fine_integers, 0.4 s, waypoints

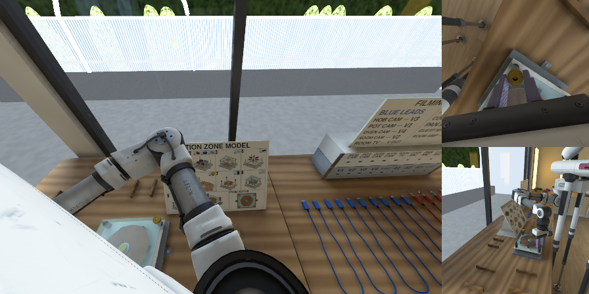R 109 415 103, 0 -1 -100, 25 97 -1, 27. Base. Camera 245 36 631, 66 32 -68, 44 -90 0
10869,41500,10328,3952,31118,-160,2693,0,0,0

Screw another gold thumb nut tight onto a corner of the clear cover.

10821,41567,10324,17645,25900,-121,2071,-1,2,0
